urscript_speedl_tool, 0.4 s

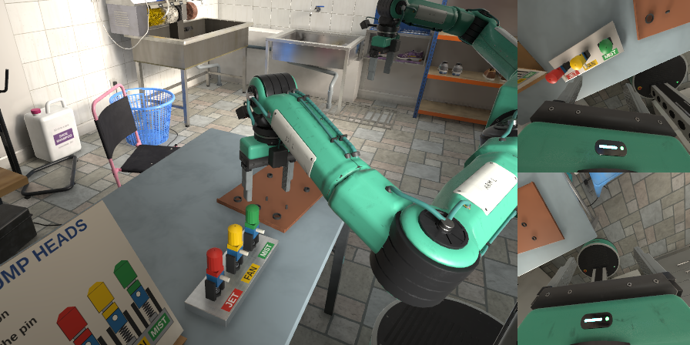R 419 325 1254, 0 100 0, 66 0 75, 110. L 31 421 656, 0 100 1, 89 0 45, 80. Camera 642, 2 50 86, 100 -3 0

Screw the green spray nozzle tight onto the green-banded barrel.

speedl(in_tool([0.000, 0.000, 0.000, 0.00, 0.00, 0.00]), a=5) # right
rq_move(0) # right
speedl(in_tool([-0.058, 0.006, -0.021, 0.01, -0.01, -1.33]), a=5) # left
rq_move(71) # left
